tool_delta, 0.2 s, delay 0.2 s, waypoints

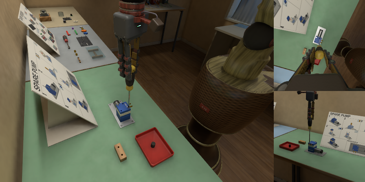R -6 270 414, 1 100 0, 62 -1 78, 31. Camera 533, 4 66 75, 100 -6 0

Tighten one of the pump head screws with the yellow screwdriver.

R499501504500499563470
